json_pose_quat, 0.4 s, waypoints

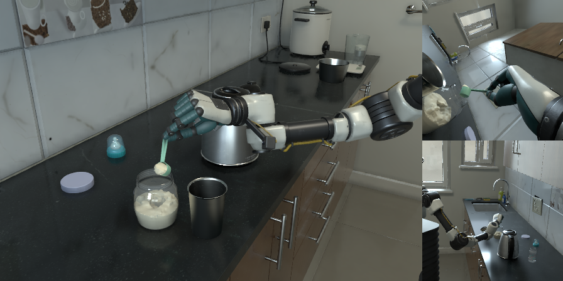R 566 -404 171, 89 -3 -46, 42 46 78, 0, tips 18 42 123, 19 53 125, 7 45 63, -10 43 56, -22 41 51. Camera 685 302 488, -26 -87 -42, -96 28 1
{"arm": {"position": [0.566, -0.404, 0.171], "rotation": [0.449, 0.448, 0.728, 0.259], "gripper": 0.000, "thumb": [0.018, 0.042, 0.123], "index": [0.019, 0.053, 0.125], "middle": [0.007, 0.045, 0.063], "ring": [-0.010, 0.043, 0.056], "little": [-0.022, 0.041, 0.051]}}

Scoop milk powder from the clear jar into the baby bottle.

{"arm": {"position": [0.565, -0.398, 0.206], "rotation": [0.404, 0.456, 0.738, 0.288], "thumb": [0.023, 0.057, 0.117], "index": [0.019, 0.039, 0.119], "middle": [0.007, 0.044, 0.063], "little": [-0.021, 0.041, 0.052]}}
